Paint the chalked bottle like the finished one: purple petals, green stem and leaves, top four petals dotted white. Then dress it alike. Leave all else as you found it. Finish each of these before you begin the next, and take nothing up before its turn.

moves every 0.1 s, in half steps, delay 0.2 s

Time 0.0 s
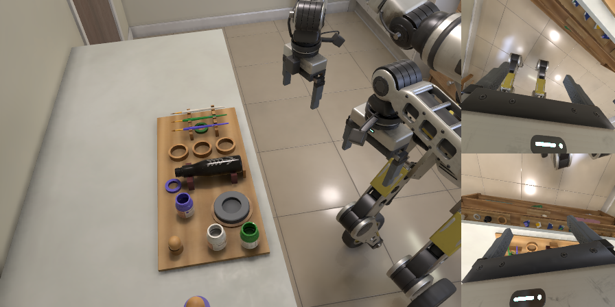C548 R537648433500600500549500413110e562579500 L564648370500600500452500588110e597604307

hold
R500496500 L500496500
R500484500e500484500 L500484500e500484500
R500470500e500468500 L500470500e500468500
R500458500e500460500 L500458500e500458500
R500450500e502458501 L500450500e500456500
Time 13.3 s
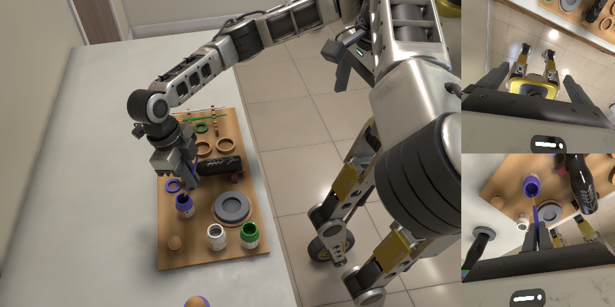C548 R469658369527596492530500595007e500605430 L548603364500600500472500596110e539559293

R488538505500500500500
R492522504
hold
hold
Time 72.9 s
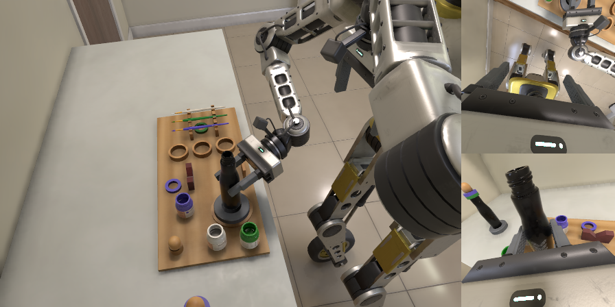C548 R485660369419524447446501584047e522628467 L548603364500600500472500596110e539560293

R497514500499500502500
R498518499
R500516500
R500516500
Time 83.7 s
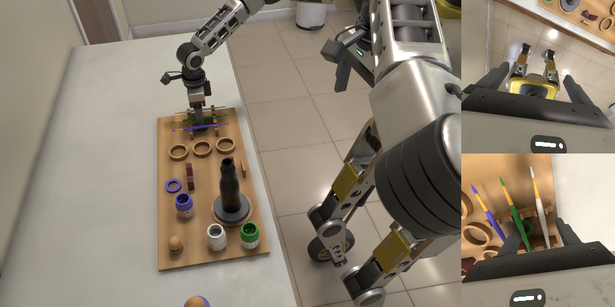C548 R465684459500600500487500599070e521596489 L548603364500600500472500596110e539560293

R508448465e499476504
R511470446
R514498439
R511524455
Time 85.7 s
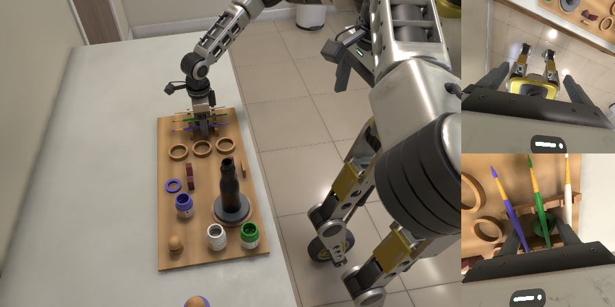C548 R468687450500600500487500599070e519598487 L548603363500600500472500596110e539560293

hold
hold
hold
hold
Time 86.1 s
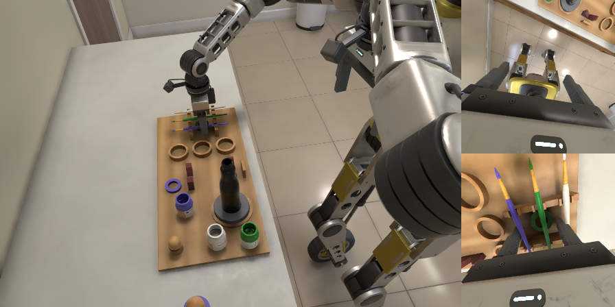C548 R468686449500600500487500599070e520597487 L548602364500600500472500596110e539559293

hold
hold
R500482500
R502462504
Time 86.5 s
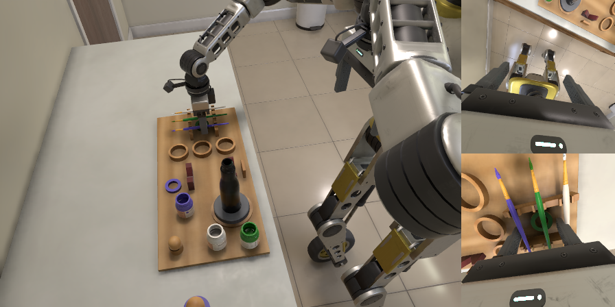C548 R468686449500600500487500599070e520597487 L548602364500600500472500596110e539559293

R501448521
R502448541
R502470564
R504498573
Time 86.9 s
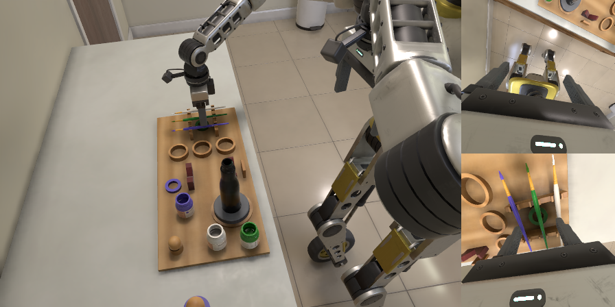C548 R468676454500600500487500599070e523593492 L548602363500600500472500596110e539559293

R502522554
R500538526
R501548508
R500546500e489512488
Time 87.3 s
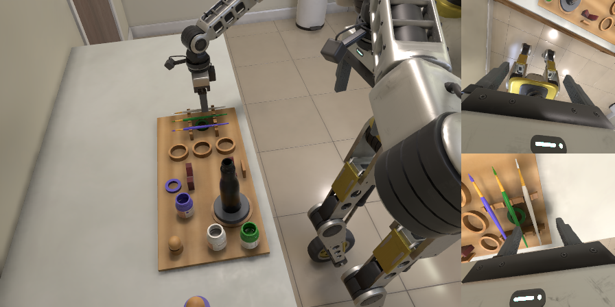C548 R469679465500600500487500599070e527593495 L548602364500600500472500596110e539559293

R500536500e486506488
R498524499e495506493
R500512500
R502506501
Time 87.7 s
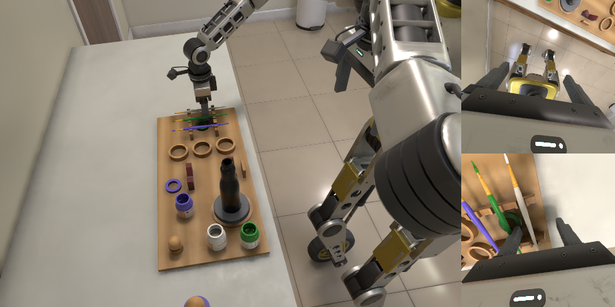C548 R469687465500600500487500599070e524595492 L548602363500600500472500596110e539559293

R501504508
R502504517
R504504524
R502504523
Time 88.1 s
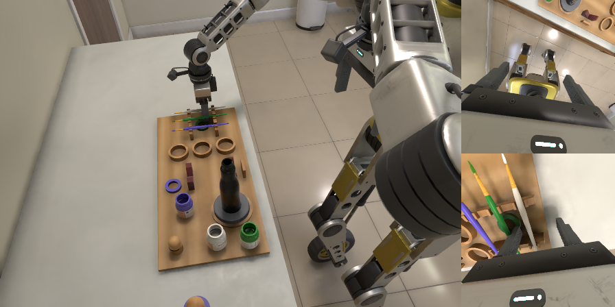C548 R469687467500600499487501599070e525595493 L548603363500600500472500596110e539559293

R502504517
hold
R500496500
R500490500
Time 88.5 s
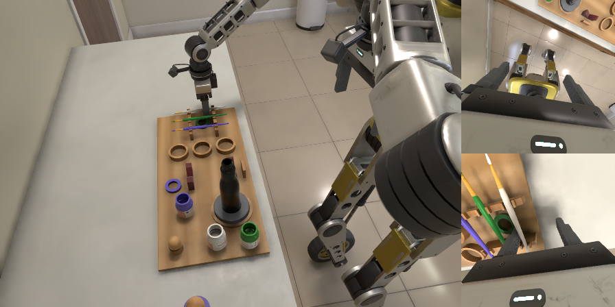C548 R469687470500600499487501599070e526595494 L548602364500600500472500596110e539559293

R498490499
hold
R500498500
hold
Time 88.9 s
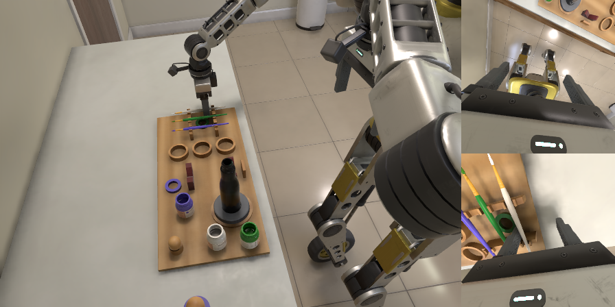C548 R469686470500600500487500599070e526594494 L548602364500600500472500596110e539559293

hold
hold
hold
R497502495494500501500
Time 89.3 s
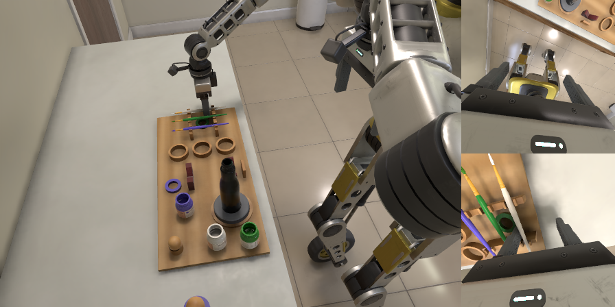C548 R469686470500600500487500599070e526594494 L548602364500600500472500596110e539559293

R492504488490500500500
R490504484488500498500
R488504483486500498500
R488504483486500498500
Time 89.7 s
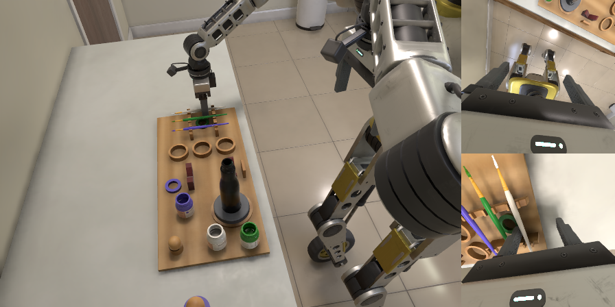C548 R468686468501600494487506599070e525595493 L548602364500600500472500596110e539559293

R492506485487500500500
R493512489491500498500
R498514493
R500508497
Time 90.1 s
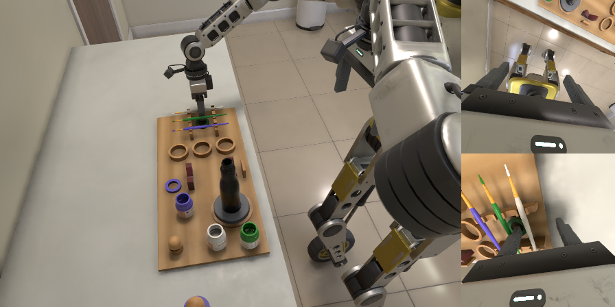C548 R466688465502599485487515598070e524597491 L548602364500600500472500596110e539559293

hold
hold
R499502504502500501500
R498502509504500501500
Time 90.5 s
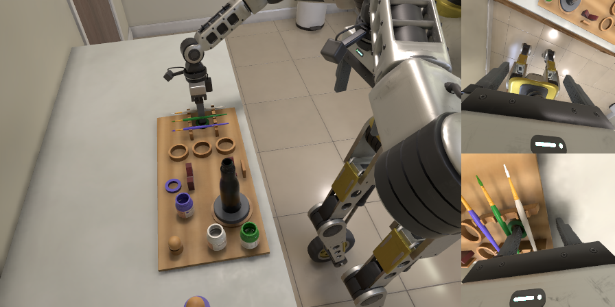C548 R466689464502599485487516598070e524598491 L548602364500600500472500596110e539559293

R498500512512500502500
R497496513519500503500
R497494513522500502500
R500494513524500502500
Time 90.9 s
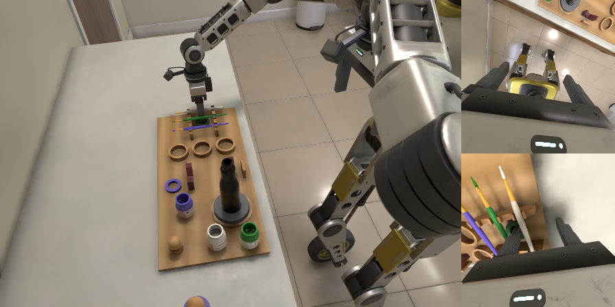C548 R465689467501600495487505599070e523597491 L548602364500600500472500596110e539559293

R500492510529500503500
R501490508530500504500
R499490507532500506500e482492487
R498490509533500504500e480496483
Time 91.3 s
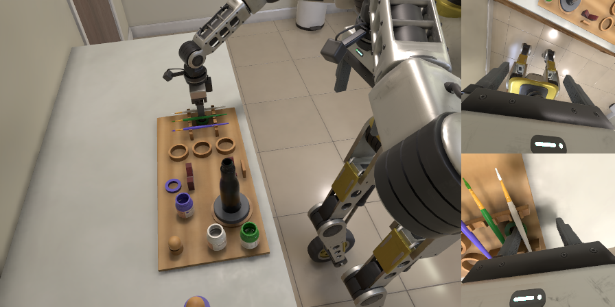C548 R465687469498599516487484598070e522596490 L548603363500600500472500596110e539559293

R499490507533500504500
R501490506533500504500
R498490506533500504500
R499490504530500504500
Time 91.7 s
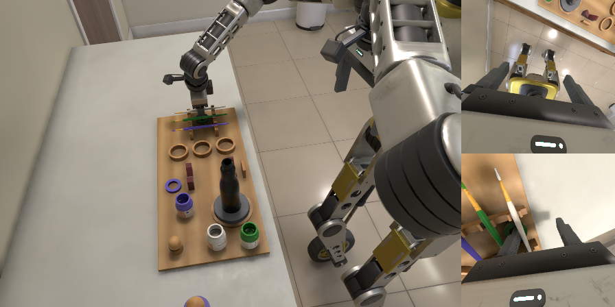C548 R465684471494591541488459590070e518596486 L548602364500600500472500596110e539559293

R499492504526500503500
R500492503522500502500
R500494503514500502500
R500496500507500501500
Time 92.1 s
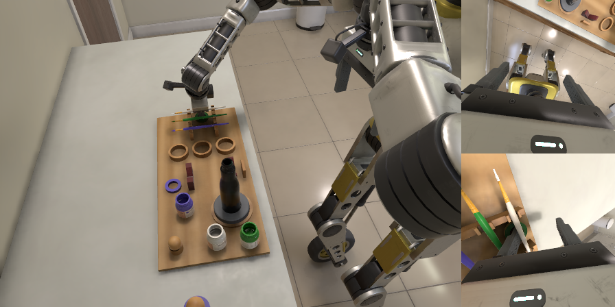C548 R465683471492582557489443581070e514598481 L548602364500600500472500596110e539559293

R499492494
R502486488494500498500
R502492488481500497500
R502504494470500496500
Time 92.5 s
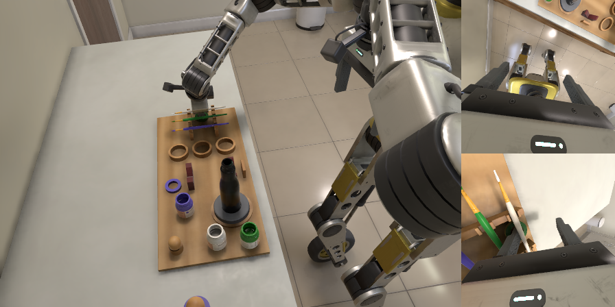C548 R465680470493583555489444582070e513597481 L548603363500600500472500596110e539559293

R501510496465500495500
R501510498465500495500
R501510498464500496500
R500510497463500495500
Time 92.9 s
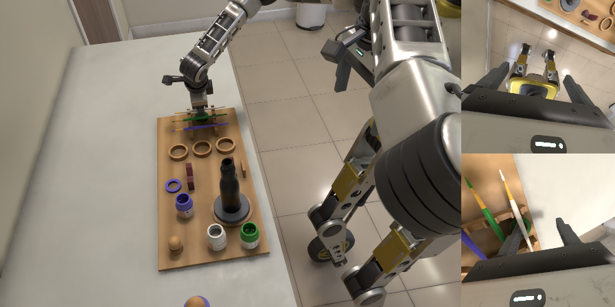C548 R465682469496593536487464592070e518595487 L548603364500600500472500596110e539559293

R501510496463500495500
R501510493464500496500
R502510491467500496500
R500510490467500496500
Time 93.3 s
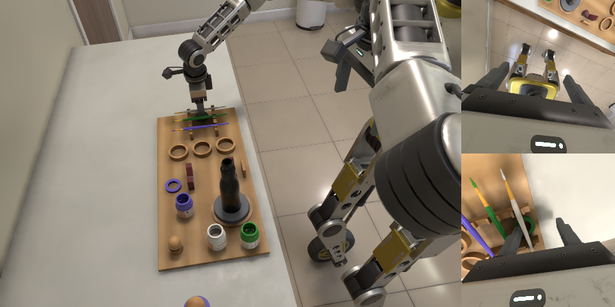C548 R465684468499600508487492599070e523595491 L548602364500600500472500596110e539559293

R499510489473500498500
R502510488478500498500
R502508488487500497500
R501506493
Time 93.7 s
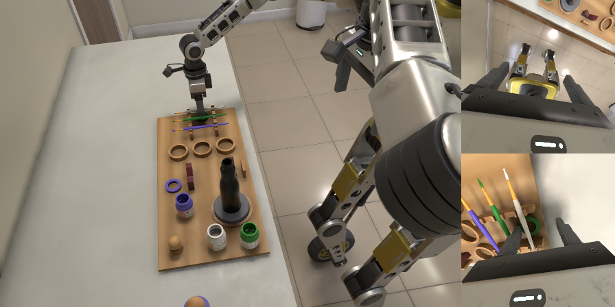C548 R465687466502599486487514598070e524596492 L548602364500600500472500596110e539559293

hold
R501500498500500500500
hold
hold
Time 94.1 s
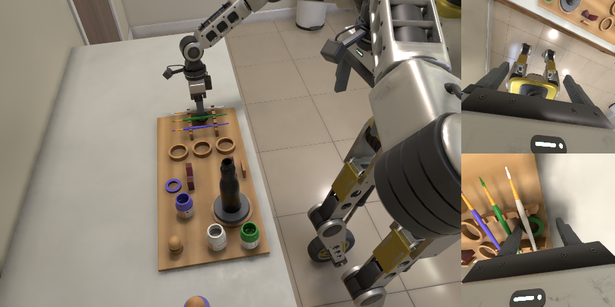C548 R465687465502599485487515598070e524597491 L548602364500600500472500596110e539559293

hold
R503506500
R504510498
R501508498
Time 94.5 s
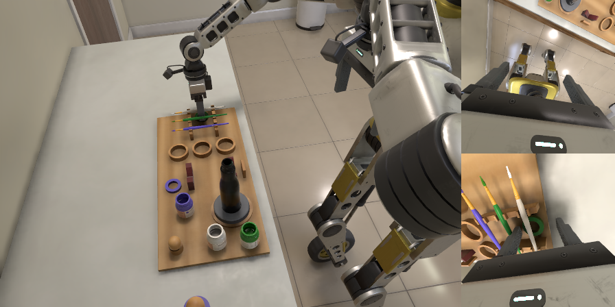C548 R466688465502599485487515598070e524597492 L548602364500600500472500596110e539559293

R499504502
R500502503
R499502504502500501500
R498498509510500503500
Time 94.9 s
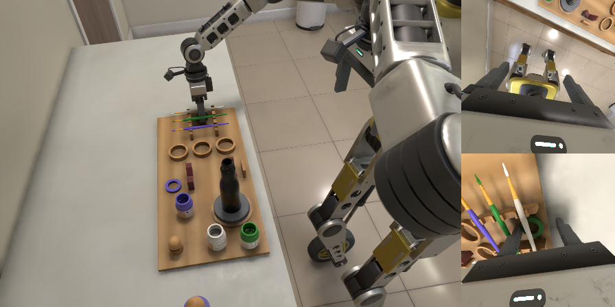C548 R466689465502599485487515598070e524598491 L548602364500600500472500596110e539559293

R498496514519500503500e496490499
R498494514522500502500e488486495
R498494512524500502500e489490494
R500492510529500503500
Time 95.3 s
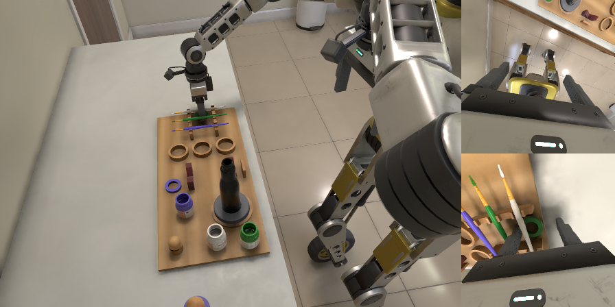C548 R466688467500600497487503599070e523596491 L548603364500600500472500596110e539559293

R501490508530500504500
R499490507533500504500
R499490507533500504500
R498490506533500504500
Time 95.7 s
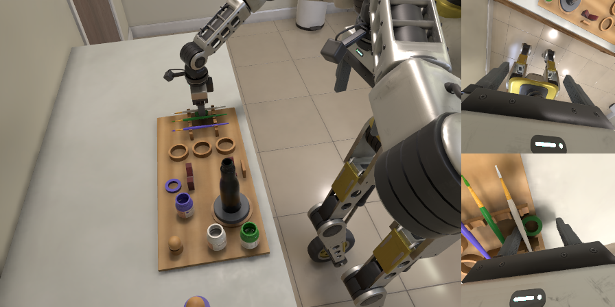C548 R466686469497598520487480597070e521595489 L548602364500600500472500596110e539559293

R498492506530500504500
R499492504526500503500
R500494503520500501500
R500496503512500502500
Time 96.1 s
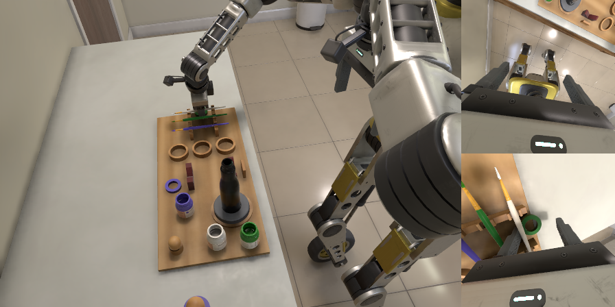C548 R465684471494591541488458590070e517596485 L548603364500600500472500596110e539559293

R500494500506500502500
R502482491
R504466480501500498482
R505452473500504500500
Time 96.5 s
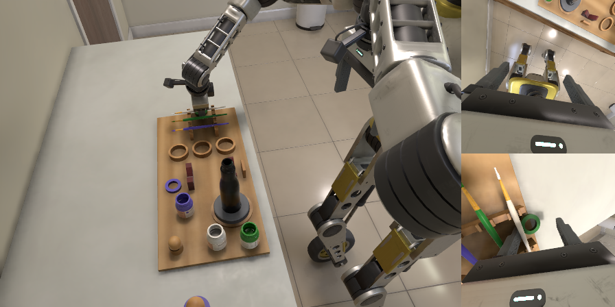C548 R465682470493588547488453587070e516596484 L548602364500600500472500596110e539559293

R503448471497508503500
R503466484495520503500
R503488497491530505500
R502500504489534507500
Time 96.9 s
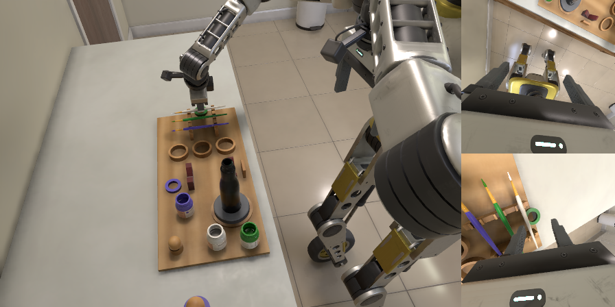C548 R466672465496589545499455589052e516593485 L548602363500600500472500596110e539559293

R501502506489534507500
R501502506491534508500
R501502506491536508500
R501502506489536507500
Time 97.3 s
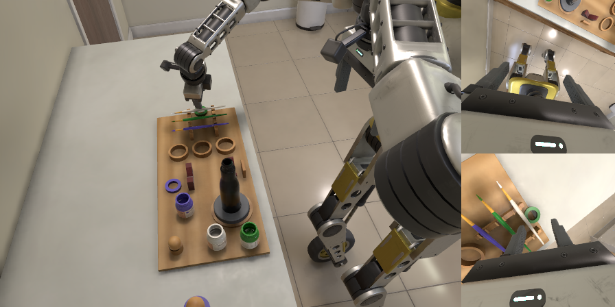C548 R466673466501592539522462590052e517593486 L548602364500600500472500596110e539559293

R500502503489534507500
R500502503491534508500
R499500504491534508500e505492507
R501500506489534507500
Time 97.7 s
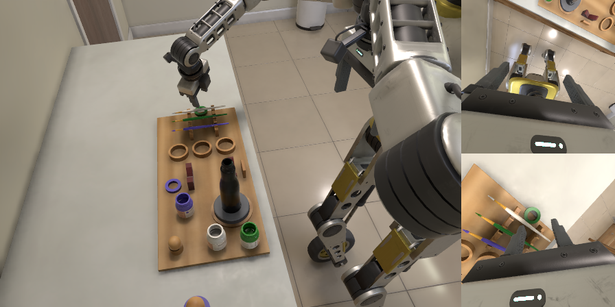C548 R466673467505595531547471583052e519593488 L548602364500600500472500596110e539559293

R499500504489534507500
R500502503491534508500
R499500504491534508500
R499500504489534507500
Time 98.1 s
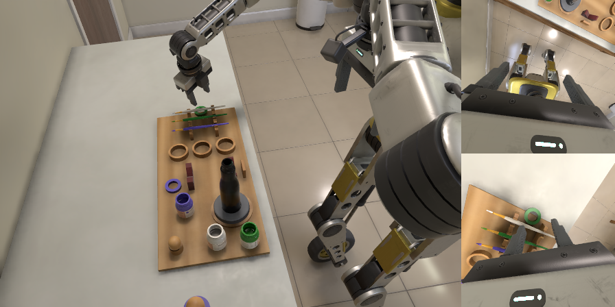C548 R466673468507598520571481567052e520592489 L548603364500600500472500596110e539559293

R499502504489534507500
R499502504491536508500
R499500504491536508500
R497500503491534508500
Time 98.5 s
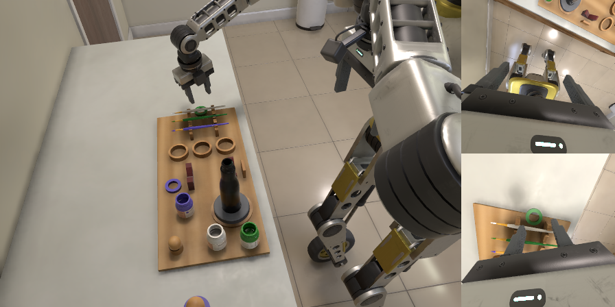C548 R466673469506599512586489550052e523592492 L548603364500600500472500596110e539559293

R497502503489534507500
R499502504489534507500
R496504505492532506500
R497518503493524505500
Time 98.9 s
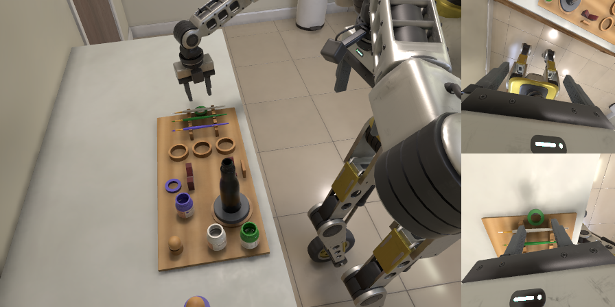C548 R465674470502600502597498523052e526592494 L548602364500600500472500596110e539559293

R499530502495514503500
R500522500
hold
hold
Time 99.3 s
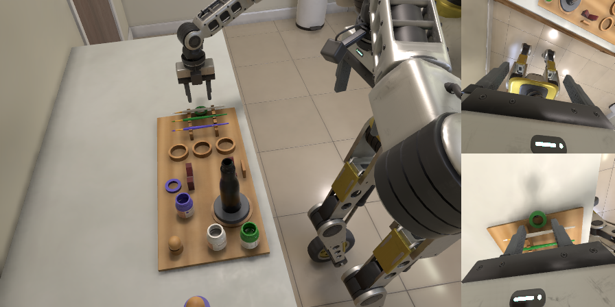C548 R465678470500600499599500514052e526593494 L548602364500600500472500596110e539559293

R499514502
R499530502
R500536503
R500534503
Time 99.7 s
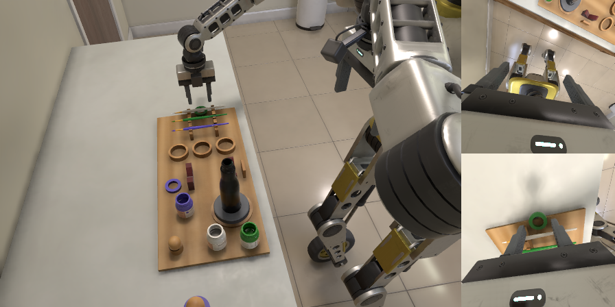C548 R465681470500600499599500514052e526594493 L548602364500600500472500596110e539559293

R499520502
R500506500
hold
hold
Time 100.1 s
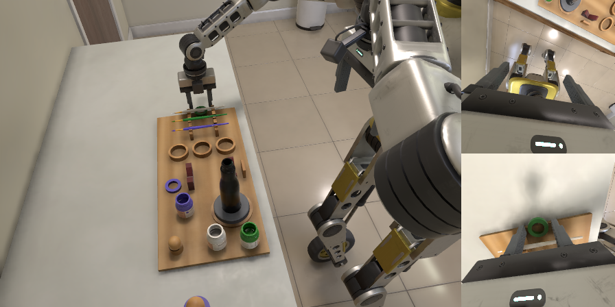C548 R465686471500600499599500514052e525596492 L548602364500600500472500596110e539559293

hold
hold
hold
R500512497
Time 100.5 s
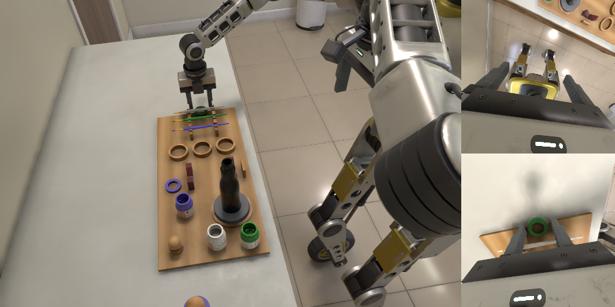C548 R465686470500600500599500514052e525596492 L548602364500600500472500596110e539559293

R498524496
R498518496
R500506500
hold
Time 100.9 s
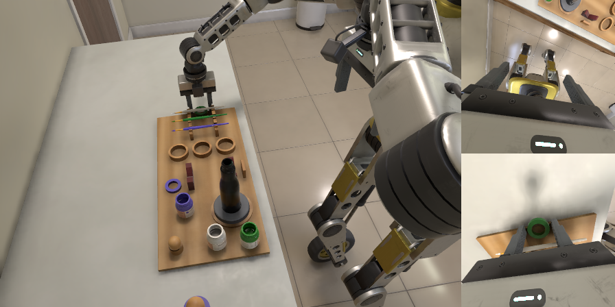C548 R465689470500600499599500514052e524598491 L548603364500600500472500596110e539559293

R500500500500500500460
R500500500500500500460
R500500500500500500460
R500500500500500500490
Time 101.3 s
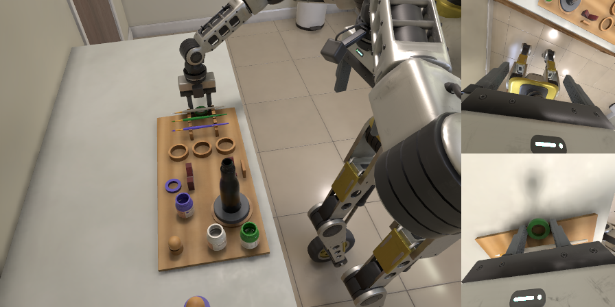C548 R465689470500600499599500514043e524598491 L548603364500600500472500596110e539559293

R500500500500502500490
R500500500500500500490e496494499
hold
hold
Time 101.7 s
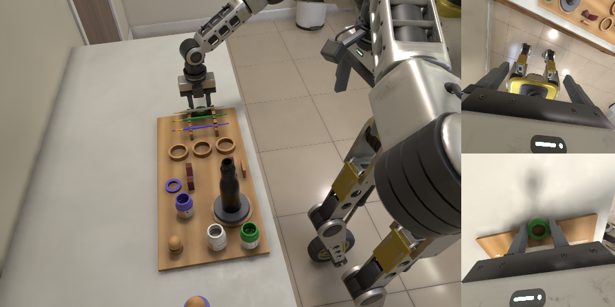C548 R465689470500600500599500514043e523597491 L548603364500600500472500596110e539559293

hold
hold
hold
R500490510
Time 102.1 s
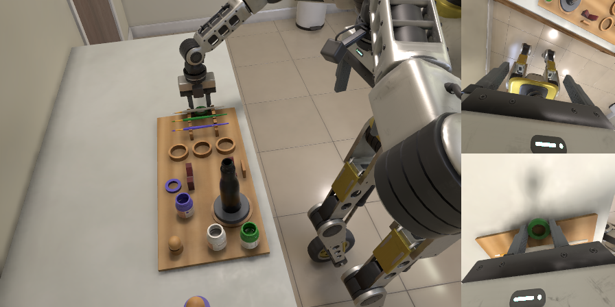C548 R465689470500600500599500514043e523597491 L548602364500600500472500596110e539559293

R499476517
R498444512
R501418496
R508416465500496500500
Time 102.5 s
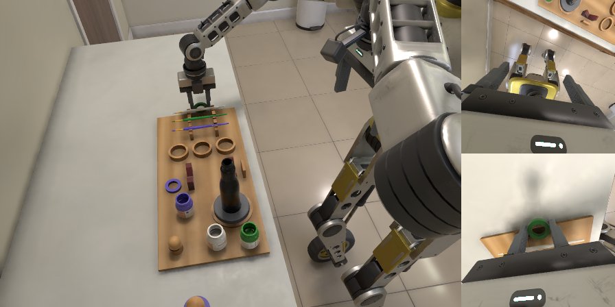C548 R464680472500600499599501514043e525594493 L548602364500600500472500596110e539559293

R515430435501490498500
R519446414501486498500
R522458404498486499500
R523464400498486499500
